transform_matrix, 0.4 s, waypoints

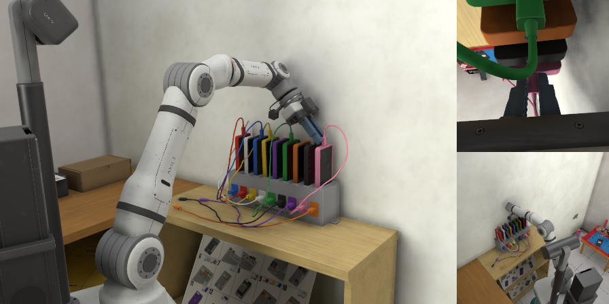R 658 118 240, 29 -57 -77, 92 40 5, 12. Camera -184 -921 532, 45 86 -24, 88 -47 -4
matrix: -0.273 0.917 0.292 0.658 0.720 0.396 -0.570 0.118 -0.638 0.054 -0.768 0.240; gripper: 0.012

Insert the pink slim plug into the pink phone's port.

matrix: -0.276 0.917 0.288 0.658 0.724 0.395 -0.566 0.119 -0.633 0.052 -0.773 0.246; gripper: 0.000
